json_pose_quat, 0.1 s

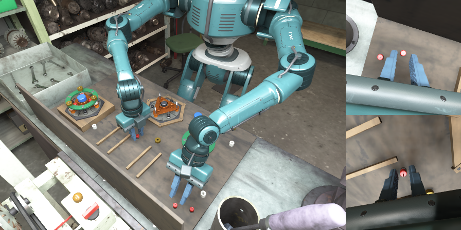R 564 -63 31, 0 0 -100, -96 27 0, 22. L 698 189 60, 50 -4 -86, -8 -100 0, 24. Base. Camera 933 313 650, -60 -36 -71, -52 86 0
{"right": {"position": [0.564, -0.063, 0.031], "rotation": [0.002, 0.606, -0.796, 0.000], "gripper": 0.022}, "left": {"position": [0.698, 0.189, 0.060], "rotation": [0.011, 0.965, -0.036, 0.260], "gripper": 0.024}, "base": [0.000, 0.000, 0.000]}

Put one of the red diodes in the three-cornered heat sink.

{"right": {"rotation": [0.001, 0.606, -0.796, 0.000], "gripper": 0.000}}
